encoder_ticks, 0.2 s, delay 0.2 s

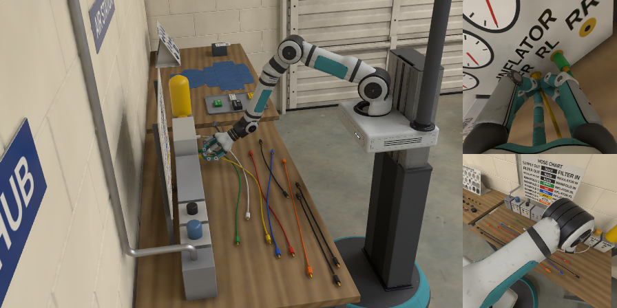R joints 27 63 94 -45 -41 -147, 744 -221 63, 86 8 -51, -51 19 -84, 6, tips 0 -10 140, 10 -4 143, 9 7 142, -9 8 142, -11 -4 143. Torso joints 774. Base. Camera 805 1659 1118, -9 -87 -49, -99 13 -5
2359,2765,3114,1533,1578,374,6,0,-10,140,10,-4,143,9,7,142,-9,8,142,-11,-4,143,774,0,0,2048

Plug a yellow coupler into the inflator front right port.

2368,2741,3157,1543,1556,352,47,0,-31,147,32,-10,147,20,27,147,-19,28,147,-32,-10,147,774,1,0,2048
